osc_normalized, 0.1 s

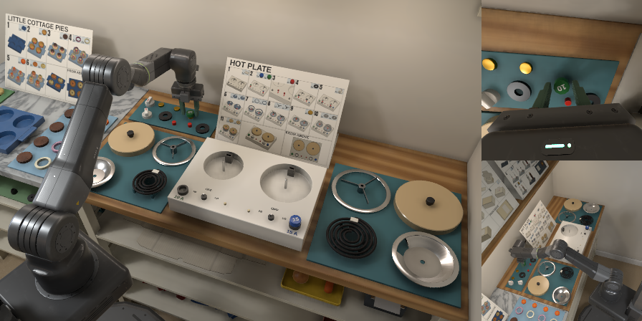R 757 193 35, 0 0 -100, 46 -89 0, 42. Base. Camera -101 -733 1019, 55 44 -71, 62 -79 -1

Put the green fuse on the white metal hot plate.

[0.002, -0.003, 0.005, 0.000, 0.000, 0.000, 0.97, 0.000, 0.000, 0.000]
